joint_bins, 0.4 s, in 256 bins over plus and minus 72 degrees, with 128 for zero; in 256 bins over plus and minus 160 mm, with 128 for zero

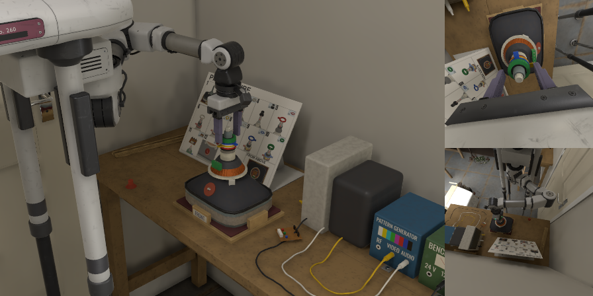R joints -53 101 83 132 77 88 8, 582 -85 1006, 0 1 -100, -100 -6 0, 60. Torso joints 680. Base. Camera -332 -1087 1635, 60 67 -44, 75 -67 0

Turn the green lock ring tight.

127 135 131 128 125 121 51 138 129 128 128 128
